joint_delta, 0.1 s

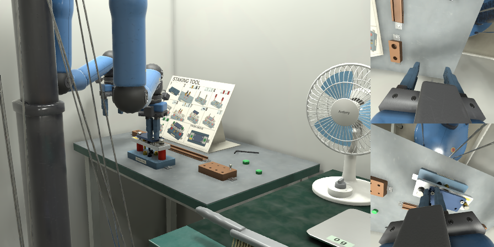R joints -43 -11 113 0 -102 -168, 287 -22 113, 0 0 -100, -51 86 0, 14. L joints 24 -14 120 0 -106 -114, 324 321 142, 0 0 -100, -100 0 0, 63. Torso joints 808. Base. Camera -602 -1268 511, 62 75 -23, 77 -64 0

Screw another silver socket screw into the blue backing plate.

R500500500500500501486 B500500500
